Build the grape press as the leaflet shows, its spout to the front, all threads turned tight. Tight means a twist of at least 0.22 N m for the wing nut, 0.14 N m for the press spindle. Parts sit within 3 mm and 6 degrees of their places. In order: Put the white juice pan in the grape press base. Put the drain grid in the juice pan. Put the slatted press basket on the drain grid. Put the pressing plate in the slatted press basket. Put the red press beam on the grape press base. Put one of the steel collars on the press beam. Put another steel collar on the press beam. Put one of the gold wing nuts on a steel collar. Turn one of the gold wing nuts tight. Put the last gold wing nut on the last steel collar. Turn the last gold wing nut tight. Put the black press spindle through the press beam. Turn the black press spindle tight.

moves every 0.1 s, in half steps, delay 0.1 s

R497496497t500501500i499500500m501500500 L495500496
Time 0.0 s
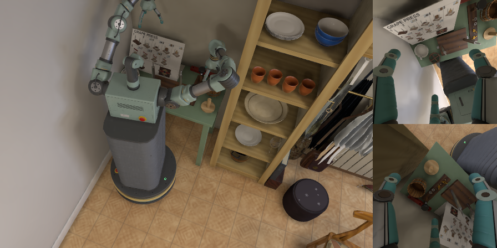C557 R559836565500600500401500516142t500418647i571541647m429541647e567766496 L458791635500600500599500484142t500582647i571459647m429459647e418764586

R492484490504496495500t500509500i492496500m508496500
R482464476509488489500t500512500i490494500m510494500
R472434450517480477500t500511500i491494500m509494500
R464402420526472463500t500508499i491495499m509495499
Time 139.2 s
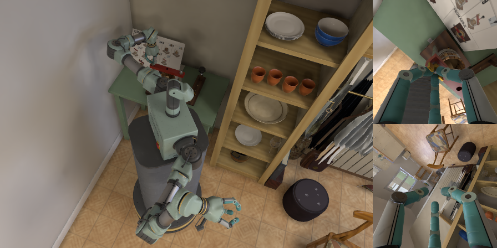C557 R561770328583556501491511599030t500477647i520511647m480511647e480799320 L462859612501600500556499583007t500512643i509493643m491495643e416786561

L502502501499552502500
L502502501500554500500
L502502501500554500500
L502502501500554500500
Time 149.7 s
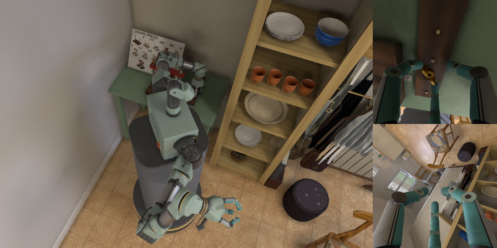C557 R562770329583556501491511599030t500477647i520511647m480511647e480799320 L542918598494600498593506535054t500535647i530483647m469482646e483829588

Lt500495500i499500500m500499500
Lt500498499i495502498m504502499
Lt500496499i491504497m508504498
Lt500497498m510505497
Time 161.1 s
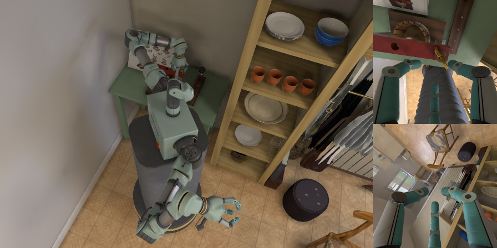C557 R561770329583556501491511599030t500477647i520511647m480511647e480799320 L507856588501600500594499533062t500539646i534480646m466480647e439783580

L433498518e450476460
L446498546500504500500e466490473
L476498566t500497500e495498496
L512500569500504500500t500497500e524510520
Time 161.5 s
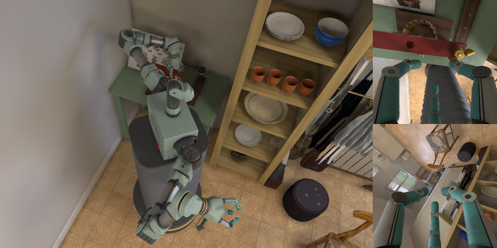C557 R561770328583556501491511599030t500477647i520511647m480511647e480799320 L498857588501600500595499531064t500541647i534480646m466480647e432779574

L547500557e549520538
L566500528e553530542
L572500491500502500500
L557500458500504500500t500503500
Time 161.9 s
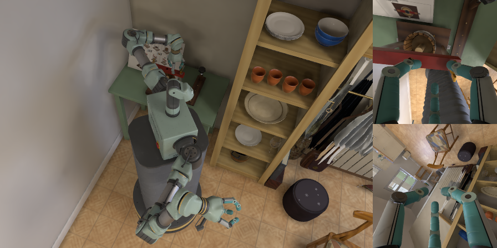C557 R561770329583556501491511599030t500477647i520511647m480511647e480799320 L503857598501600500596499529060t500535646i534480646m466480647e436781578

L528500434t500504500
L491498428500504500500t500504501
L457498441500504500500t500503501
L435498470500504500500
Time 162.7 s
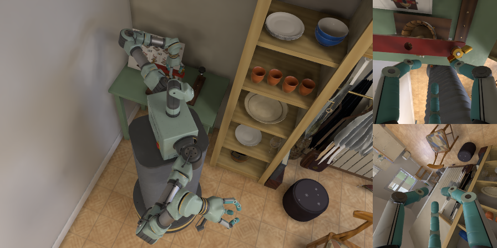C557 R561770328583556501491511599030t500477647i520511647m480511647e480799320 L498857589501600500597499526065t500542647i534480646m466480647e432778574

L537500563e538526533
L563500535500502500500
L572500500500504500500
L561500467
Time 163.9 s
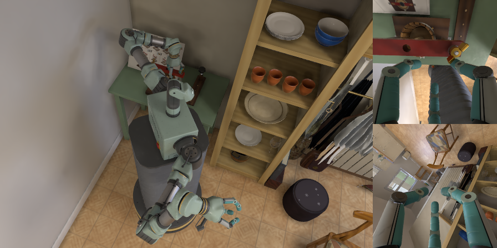C557 R561770328583556501491511599030t500477647i520511647m480511647e480799320 L498857589501600500598499520065t500543647i534480646m466480647e433778575

L528500568t500496500
L556500545500504500500t500497500
L572500511
L566500475500504500500t500502500
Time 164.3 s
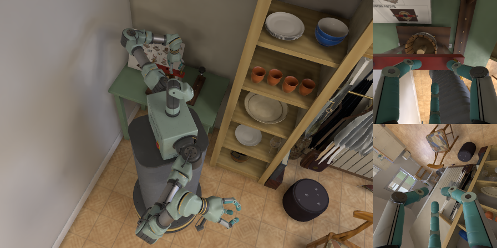C557 R561770328583556501491511599030t500477647i520511647m480511647e480799320 L499857598501600500598499519061t500536646i534480646m466480647e435780577

L542498447t500504500
L514498436t500505500
L491498443500502500500t500504500
L491498463t500503500
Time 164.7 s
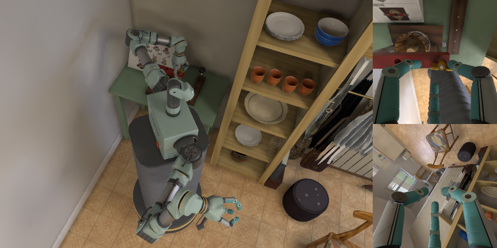C557 R561770329583556501491511599030t500477647i520511647m480511647e480799320 L507858592501600500599499517063t500539646i534480646m466480647e440782580

L510496492
L528500515500490500500t500499500
L533508533500470500500
L525514536499460502500t500498500
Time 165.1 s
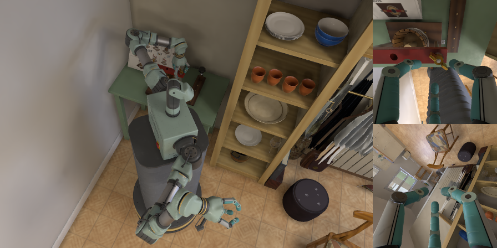C557 R561770328583556501491511599030t500477647i520511647m480511647e480799320 L509858590501600500598499519064t500541646i534480646m466480647e440782580

L514512526500468500500
hold
hold
hold
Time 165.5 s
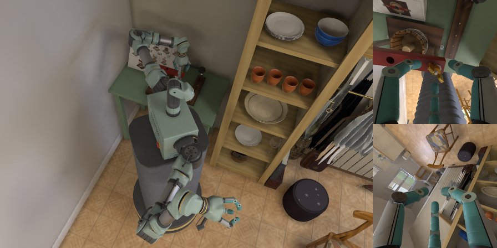C557 R561770329583556501491511599030t500477647i520511647m480511647e480799320 L511860594501600500594499534063t500539646i534480646m466480647e444785583

L500496500
hold
Lt500493500i494504500m507504500
L500498500t500488500i490506500m510506500
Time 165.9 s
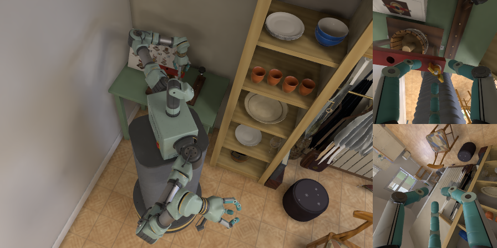C557 R561770329583556501491511599030t500477647i520511647m480511647e480799320 L511859595501600500594499534063t500539646i534480646m466480647e444785583

Lt500488500i490506500m510506500
Lt500488500i490506500m511506500
Lt500488500i490506500m511506500
Lt500488500i490506500m511506500
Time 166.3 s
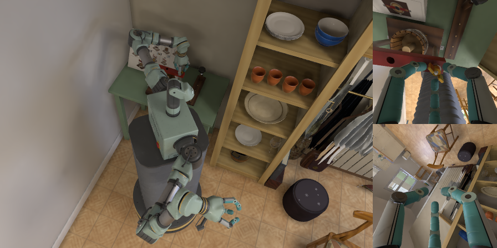C557 R561770329583556501491511599030t500477647i520511647m480511647e480799320 L511860595501600500594499534035t500525646i523487647m478487647e444785583

Lt500498500i495503500m502501499
Lt500494497i491505496m509506495
Lt500484491i481511487m519511487
Lt500475485i472517478m528517479
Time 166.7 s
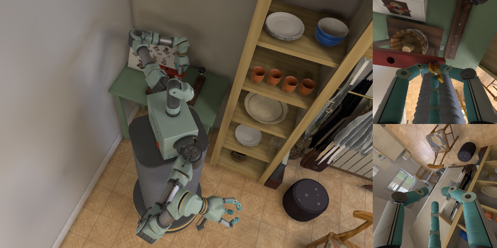C557 R561770329583556501491511599030t500477647i520511647m480511647e480799320 L511860595501600500594499534021t500519647i516490647m485491646e444785583

L500498500500506500500i477515482
L500496500500520500500t500475486i478515484m523516482
L500498500500536500500i482514487m521516484
L499500502500546500500t500479489i483515487m520515485e500504500
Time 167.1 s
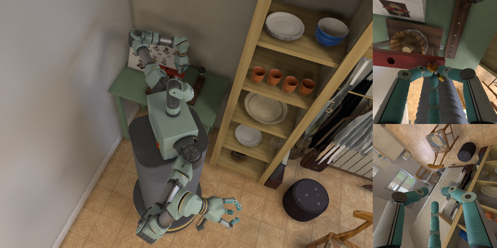C557 R561770329583556501491511599030t500477647i520511647m480511647e480799320 L511859594501600500595499532010t500515644i509492642m491493643e444784583

L499504502499552502500t500484491i481515484m522514483
L499504502499552502500t500483490i480515483m523514482
L499504502501554503500
L499504502502552501500
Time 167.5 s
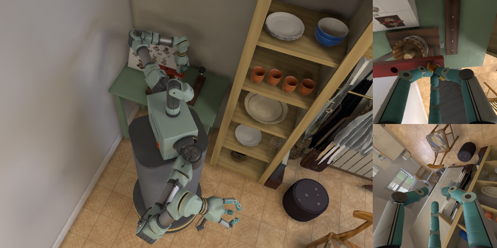C557 R561770328583556501491511599030t500477647i520511647m480511647e480799320 L511859595501600500600499504007t500512643i507492643m491494643e444785583

L500504500500554500500
L500504500500554500500
L500504500499554502500
L500504500499552502500
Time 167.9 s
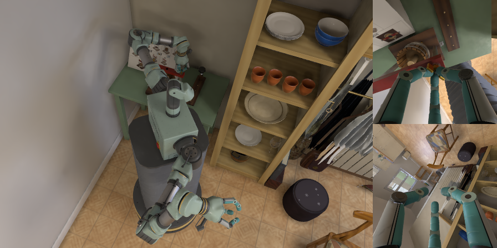C557 R561770328583556501491511599030t500477647i520511647m480511647e480799320 L511859595501600500597499476007t500512643i507491643m491494643e444784583

L500504500499552502500
L500504500500554500500
L500504500502554501500
L500504500502554501500
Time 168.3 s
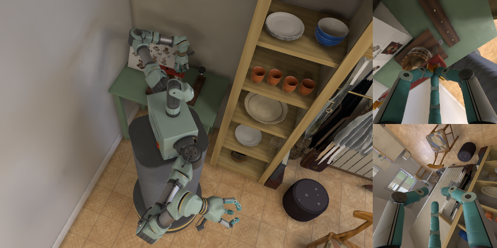C557 R561770329583556501491511599030t500477647i520511647m480511647e480799320 L511859595501600499587499450007t500512643i507491643m490494643e444783583

L500504500501554503500
L500504500499554502500e501506503
L500504500499554502500
L500504500500554500500
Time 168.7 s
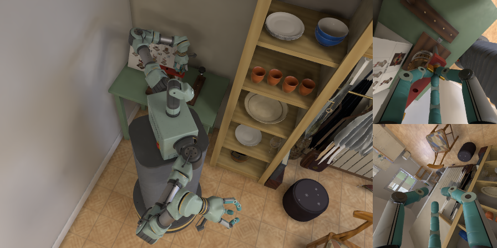C557 R561770328583556501491511599030t500477647i520511647m480511647e480799320 L511859595500600500569499428007t500512643i506491643m490495644e445782583

L500504500500554500500
L500504500502554501500
L500504500502554501500
L501504498502554501500
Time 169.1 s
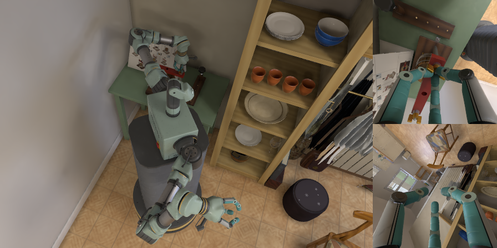C557 R561770328583556501491511599030t500477647i520511647m480511647e480799320 L512859595501600499547499412007t500512643i506491643m490495644e445782583

L500504500500554500500
L500504500499554502500
L500504500499548502500
L499504497501540503500
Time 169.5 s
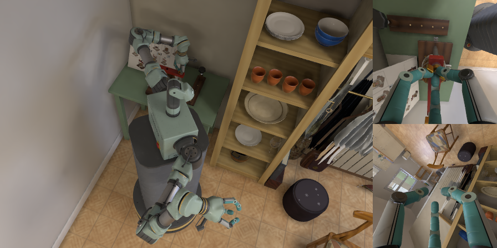C557 R561770328583556501491511599030t500477647i520511647m480511647e480799320 L512859596501600499521499402007t500512643i505491643m490495644e445782583

L498504499502530501500
L498504499502524501500
L498504499500520500500
L498504499500520500500
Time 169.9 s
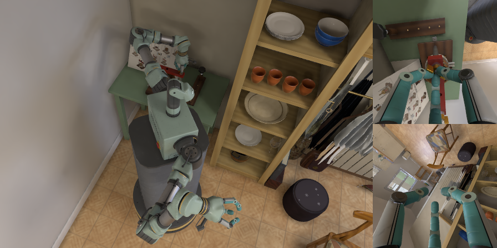C557 R561770328583556501491511599030t500477647i520511647m480511647e480799320 L512859596500600499507499400007t500512643i504490642m489496644e446781583

L498504499500520500500
L496504498502520501500
L496504498502520501500
L496506498502520501500
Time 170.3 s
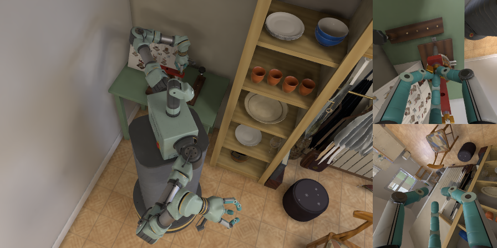C557 R561770328583556501491511599030t500477647i520511647m480511647e480799320 L512859596500600499497499400007t500512644i503489642m489496644e446781583

L498506499500520500500i487517485m524511482
L496506498500520500500
L496506498500520500500
L496506498502520501500
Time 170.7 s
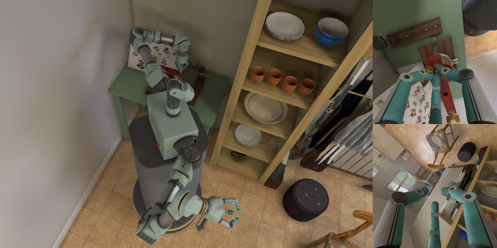C557 R561770328583556501491511599030t500477647i520511647m480511647e480799320 L512859596501600499487499401008t500512644i501489641m489497644e446781583

L498506499501520503500
L498506499501520503500
L496506498500520500500
L497498501501496498500i490516488
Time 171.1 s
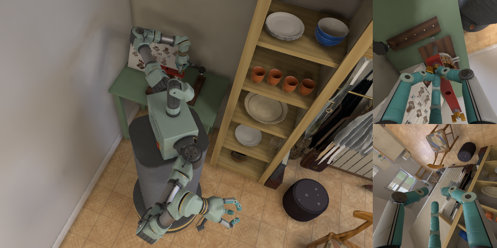C557 R561770328583556501491511599030t500477647i520511647m480511647e480799320 L512859595500600499479499402007t500512644i499490639m489497644e446781583

Li494514492
L497498501500488500500
hold
hold
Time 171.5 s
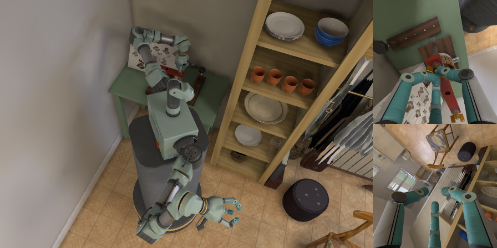C557 R561770329583556501491511599030t500477647i520511647m480511647e480799320 L512859596500600499481499402005t500512644i497492637m489497643e446780583

L500500500t500486491i494508494m520508485
Lt500501498i509499503m504499496
Lt500520502i527488508m485487502
Lt500521503i531485509m477483503
L501498498t500528504i536484508
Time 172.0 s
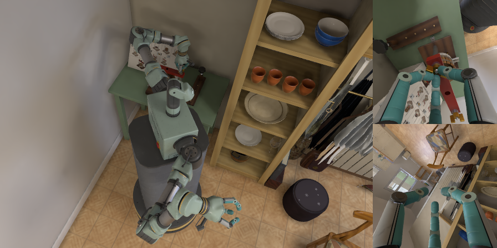C557 R561770329583556501491511599030t500477647i520511647m480511647e480799320 L512859596500600499481499402019t500521644i507486641m485492643e446780583

Lt500515501i530489503
Lt500507500i516500501
Lt500499500i503504500
L498498499500490500500t500498500i496506500
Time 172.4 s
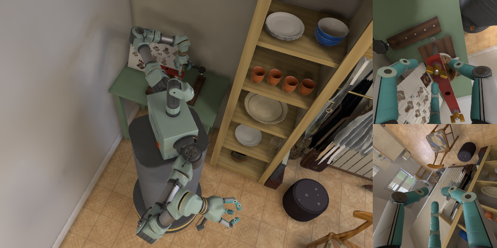C557 R561770329583556501491511599030t500477647i520511647m480511647e480799320 L512859596500600499481499402068t500541646i539476646m467481646e446780583

L498498499500472500500i495503500
L498500499500442500500i496502500
L500500500500412500500
L501500498500388500500
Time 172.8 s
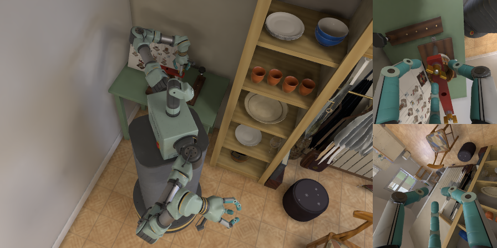C557 R561770329583556501491511599030t500477647i520511647m480511647e480799320 L512859596500600499498499400062t500539646i535480646m466481646e446780583

L499500497500374500500e496514500
L499500497499368502500
L498500499499364502500
L498500499499362502500
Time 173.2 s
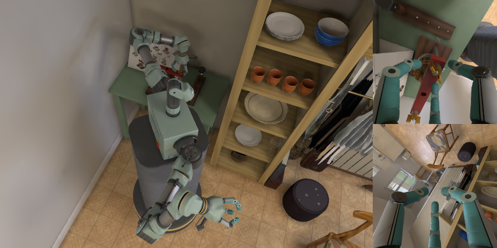C557 R561770329583556501491511599030t500477647i520511647m480511647e480799320 L512859595500600499559499419062t500539646i534481646m466481646e445782583

L498500499502362501500
L499500497502362501500
L499500497502364501500
L499502497500364500500e496514500
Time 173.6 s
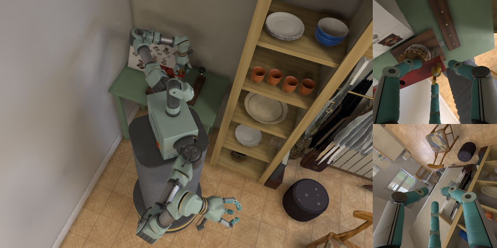C557 R561770329583556501491511599030t500477647i520511647m480511647e480799320 L512860596500600500598500480062t500539646i534481646m466481646e445783583

L498502499500364500500
L498500499500366500500
L498500499500370500500
L499500497500386500500
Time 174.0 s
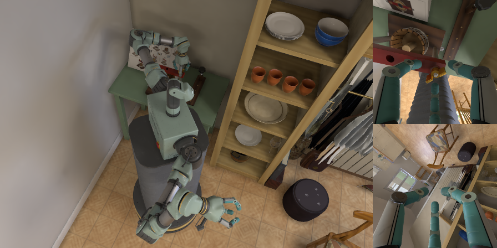C557 R561770329583556501491511599030t500477647i520511647m480511647e480799320 L512860596500600500591500542062t500539646i534481646m466481646e445785583

L499500497500410500500
L501500498500440500500
hold
hold
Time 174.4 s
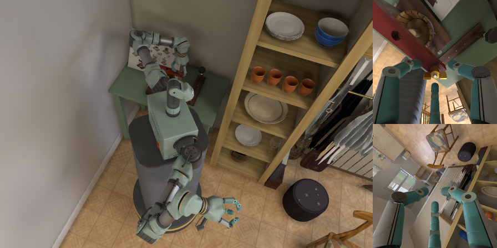C557 R561770329583556501491511599030t500477647i520511647m480511647e480799320 L511860595500600500555500584062t500539646i534481646m466481646e444786583

hold
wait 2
Lt500496500i496502500m504502500
hold
Lt500496500i496502500
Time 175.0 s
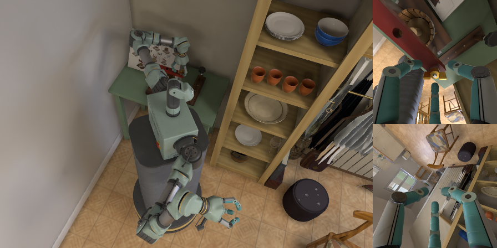C557 R561770329583556501491511599030t500477647i520511647m480511647e480799320 L512860595500600500552500586061t500538646i533481646m467481646e444786583

Lt500496500i496502500m504502500
Lt500496500i496502500
Lt500496500i496502500m503502500
Lt500496500i496502500m503502500
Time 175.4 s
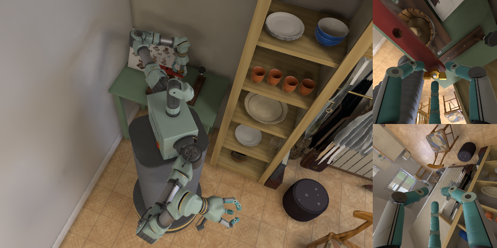C557 R561770329583556501491511599030t500477647i520511647m480511647e480799320 L512860595500600500552500585050t500533646i528484646m471483646e444786583

Lt500496500i496502500m503502500
Lt500496500i496502500m503502500
Lt500496500i496502500m503502500
Lt500496500i496503500m503502500
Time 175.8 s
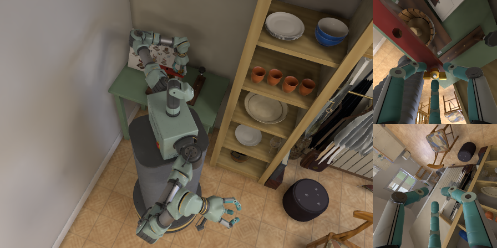C557 R561770329583556501491511599030t500477647i520511647m480511647e480799320 L512860595500600500552500585040t500527646i523486646m475486646e444786583

Lt500496500i496503500m503502500
Lt500496500i496503500m503502500
Lt500496500i496502500m503502500
Lt500496500i496502500m503502500
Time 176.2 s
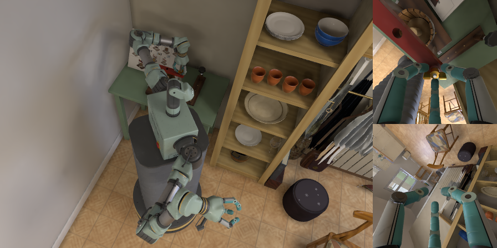C557 R561770329583556501491511599030t500477647i520511647m480511647e480799320 L512860595500600500552500585030t500522646i519489646m478488646e444786583

Lt500496500i496502500m503502500
Lt500496500i496502500m503502500
Lt500496500i496502500m503502500
Lt500496500i496502500m503502500
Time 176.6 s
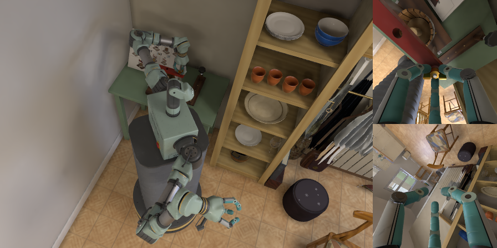C557 R561770329583556501491511599030t500477647i520511647m480511647e480799320 L512860595500600500552500585021t500517646i515491647m482490646e444786583

Lt500496500i496503500m504502500
Lt500496500i495503500m500499500
Lt500497499i495503497m504502498
Lt500491495i487507492m513507493
Lt500489493i484509489m516509491
Li485508491
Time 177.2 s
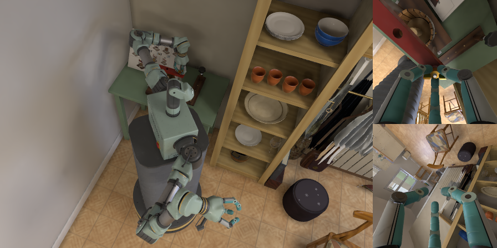C557 R561770329583556501491511599030t500477647i520511647m480511647e480799320 L511860595500600500552500585016t500514646i512493647m483491646e444786583

Lt500490495m515508492
hold
Li485508491
Lt500489494i485509490m516508492
Li484509490
Lm517509491
Lt500488494
Li483509489
L501496498i483510489
Lt500487493i482510488m518509490
hold
Lm519510490
Li481511487m519510489
Lt500486493m520510489
Li480511487
Lt500485492i480511486m520510488
L501496498500510500500
L503496499500520500500
L503496499500528500500
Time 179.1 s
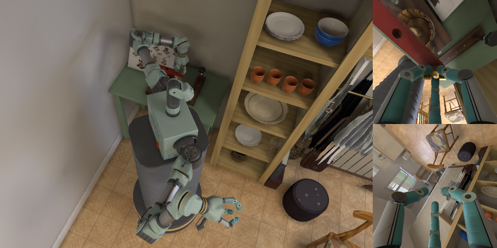C557 R561770329583556501491511599030t500477647i520511647m480511647e480799320 L512861595500600500554500584014t500513645i511493646m484492646e444786583

L503496499500532500500
L503496499500534500500
L503496499500534500500e502502501
L503496499500534500500
